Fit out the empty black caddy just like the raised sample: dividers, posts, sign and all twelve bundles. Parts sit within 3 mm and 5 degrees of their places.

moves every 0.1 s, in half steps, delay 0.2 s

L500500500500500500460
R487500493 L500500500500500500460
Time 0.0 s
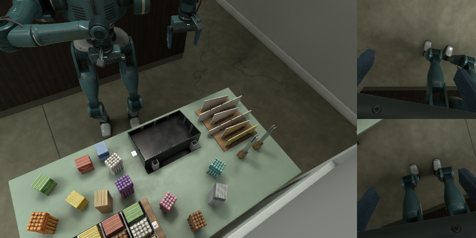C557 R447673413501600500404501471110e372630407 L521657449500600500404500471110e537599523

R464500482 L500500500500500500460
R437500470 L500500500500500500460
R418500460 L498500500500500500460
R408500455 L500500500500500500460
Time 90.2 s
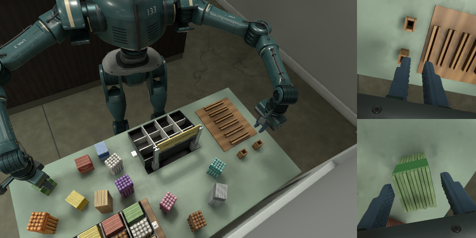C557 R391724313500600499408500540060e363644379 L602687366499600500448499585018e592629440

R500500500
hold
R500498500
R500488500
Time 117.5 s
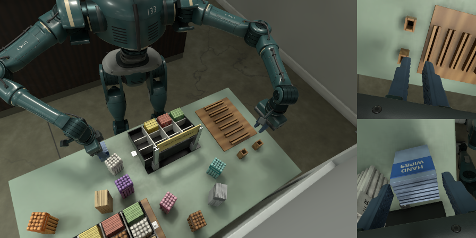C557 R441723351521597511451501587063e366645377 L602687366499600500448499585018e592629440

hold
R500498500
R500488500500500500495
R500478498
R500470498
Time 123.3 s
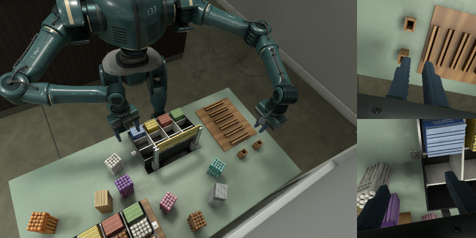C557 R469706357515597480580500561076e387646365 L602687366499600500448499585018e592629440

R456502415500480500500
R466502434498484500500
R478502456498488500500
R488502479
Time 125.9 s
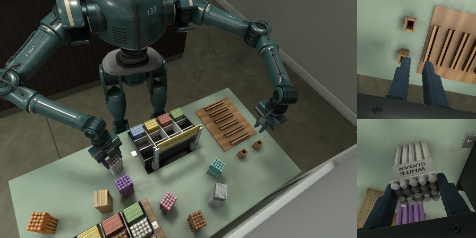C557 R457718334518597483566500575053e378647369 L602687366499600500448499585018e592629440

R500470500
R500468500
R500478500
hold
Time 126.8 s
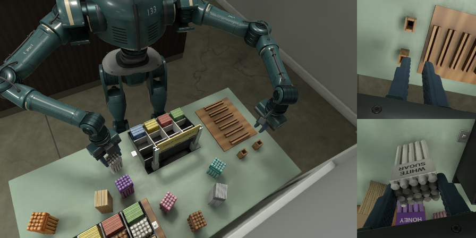C557 R457711334518597483566500575053e377643369 L602687366499600500448499585018e592629440

R524412516
R549426535500506500500
R572450549500510500500
R586474561500510502500
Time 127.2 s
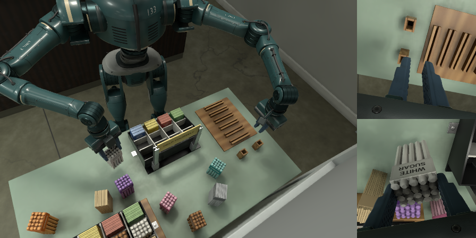C557 R459696336519597483567500574053e377638368 L602687366499600500448499585018e592629440

R590488565500510500500
R592498567500512500500e589500475
R592500567502512500500e596500479
R594498566500510500500e604502486
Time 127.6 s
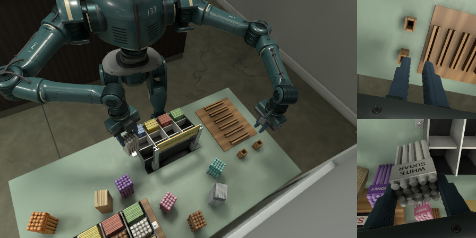C557 R478689350517597481573500568053e396637361 L603687366499600500448499585018e592629440

R594498566500510500500e605500492
R594498568500512500500
R592498565500512498500
R592496565500512498500
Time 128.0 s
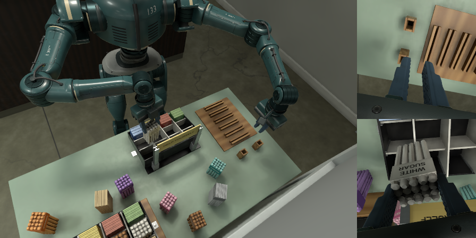C557 R496689362515597481578501563053e413637359 L603687366499600500448499585018e592629440

R592498565500512500500
R592498565500510500500
R588502563500510498500
R564520545500508498500
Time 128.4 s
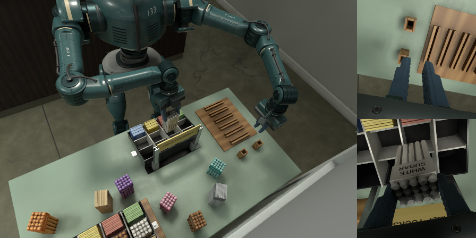C557 R515689376513597480583500555053e437637363 L602687366499600500448499585018e592629440

R538544526
R513568509
R502584502
R500588500500500500500
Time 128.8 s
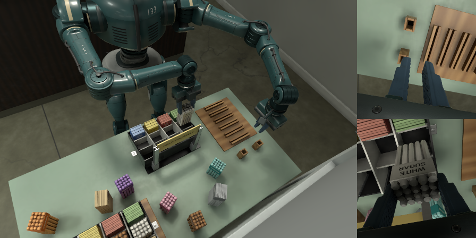C557 R530695387512597479586500551053e453642371 L603687366499600500448499585018e592629440

R500578500
R500560500
R498540500
R500518500
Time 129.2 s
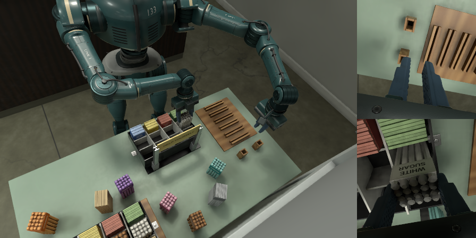C557 R530711387512597479586500551053e453649372 L603687366499600500448499585018e592629440

hold
hold
R498500500500500500510 L481510486500494500540
R498498500500500500507 L459518470500488500540
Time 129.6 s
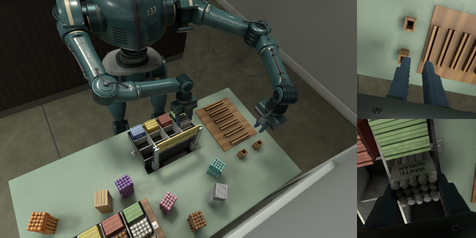C557 R530716387512597479586500551053e453651373 L602687366499600500448499585018e592629440

R500478498 L438528454500482500540
R500452500 L427532443500476500540
R500430504 L422536438500474500535e460512440
R497424512 L420536438500474500500e454510439
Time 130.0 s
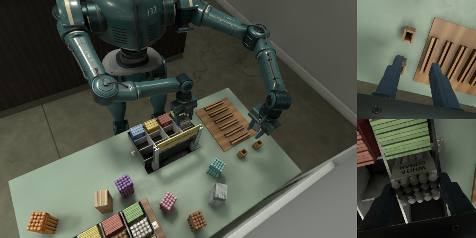C557 R530714387512597479586500551060e453650373 L595691360499600500441499581041e589631435

R486452541 L422534440500474500500
R477490570 L422534440500476500500
R471520588 L427534443498478500500
R471532590 L435532447498480500500
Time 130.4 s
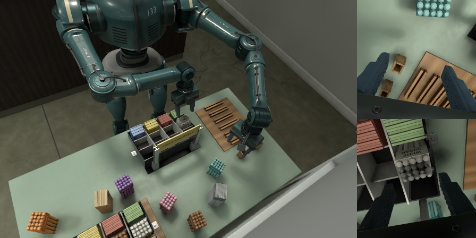C557 R528701391513597479586500551060e453644371 L578698347499600501427498568076e580634421

R471536590 L457532468500486500500
R471536590 L479530484500492500500
R474536584 L496518496
R477534574 L500506498
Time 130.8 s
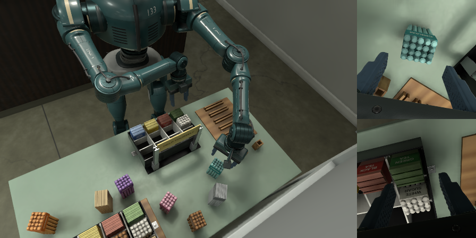C557 R522707409513597479586500551060e456649375 L565706337498600501418498557076e567639411

R483532549
R492530523
R497518506
R500506500 L500500500
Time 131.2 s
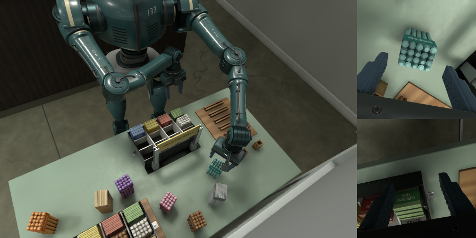C557 R517715424513597479586500551060e460655380 L564708336498600501417498556076e566640410

hold
hold
L500516500
L500532500
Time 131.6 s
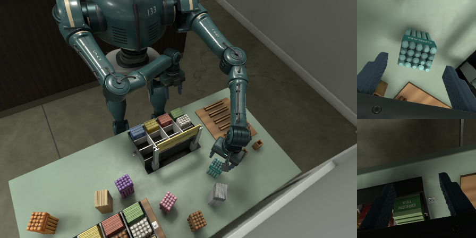C557 R517716425512597479586500551060e460656381 L564708336498600501417498556076e566640410

L500540502
L500540500
L500534500
L500526500
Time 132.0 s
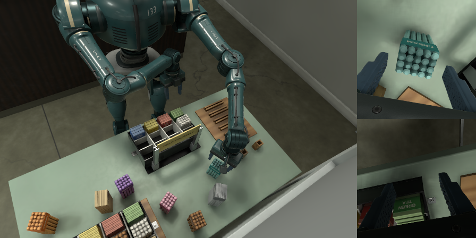C557 R517716425512597479586500551060e460656381 L564715337498600501417498556076e564644409

hold
L500504500
hold
L500500500500500498472
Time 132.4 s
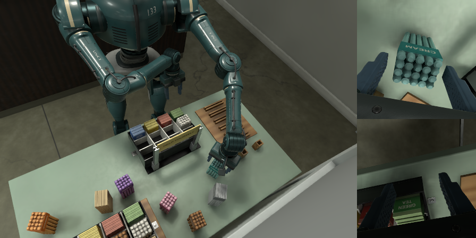C557 R517716425512597479586500551060e460656381 L564719337498600501417498556076e563646409

hold
hold
L500500500
hold
hold
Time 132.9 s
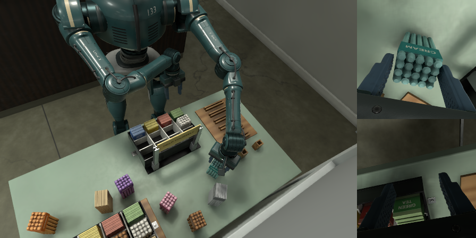C557 R517716425512597479586500551060e460656380 L564719337499600501417499556057e563646409

L500494500
L500484500500500500494
L500472500e510478501
L500468500
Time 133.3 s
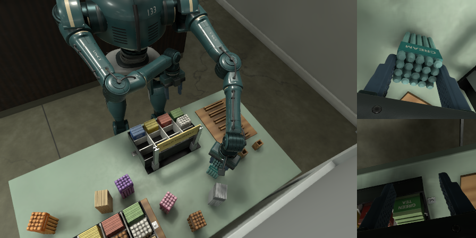C557 R517716425512597479586500551060e460656380 L564717337499600501417499556053e563645409

L500472500
hold
hold
hold
